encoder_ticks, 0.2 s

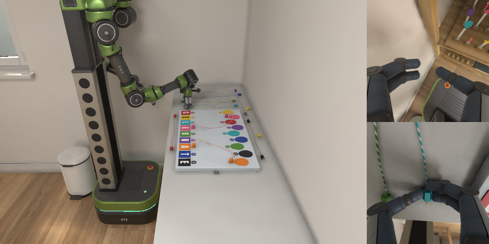R joints -23 10 96 40 -99 109, 458 11 861, -5 -2 -100, 24 -97 1, 8, tips 0 -16 129, 12 6 131, -12 13 131. L joints -8 -57 122 20 -27 91, 213 254 783, 46 43 -78, 40 -88 -25, 25, tips 0 22 129, 12 -20 130, -12 -21 130. Torso joints 648. Base. Camera 498 -1528 1629, -4 87 -50, 100 3 -3
1792,2158,3145,2502,917,3285,8,0,-16,129,12,6,131,-12,13,131,1954,1404,3435,2271,1746,3083,25,0,22,129,12,-20,130,-12,-21,130,648,0,0,2048

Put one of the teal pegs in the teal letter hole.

1791,2160,3150,2502,912,3289,0,0,-12,128,12,3,129,-12,10,130,1956,1404,3435,2273,1745,3080,25,0,22,130,12,-20,131,-12,-21,130,648,0,0,2048
